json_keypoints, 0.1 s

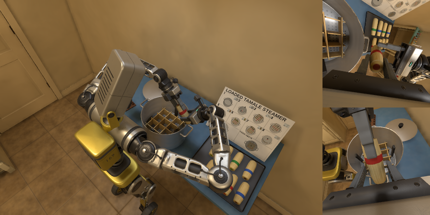R 365 -191 287, 0 71 -70, 100 1 0, 58. L 365 -151 316, 0 -70 -71, 1 -71 70, 36. Base. Camera -181 -513 1109, 47 43 -77, 66 -75 -2
{"right": {"points": [365.8, -275.7, 371.3, 326.5, -190.8, 286.7, 404.3, -190.2, 286.9]}, "left": {"points": [364.5, -66.7, 401.3, 365.3, -170.9, 335.5, 364.9, -131.0, 296.2]}, "base": [0.0, 0.0, 0.000]}

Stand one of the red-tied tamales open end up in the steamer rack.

{"right": {"points": [365.1, -284.3, 374.8, 325.8, -199.5, 290.2, 403.6, -198.8, 290.4]}, "left": {"points": [364.6, -66.3, 401.5, 365.2, -169.4, 334.8, 364.9, -132.3, 298.0]}}
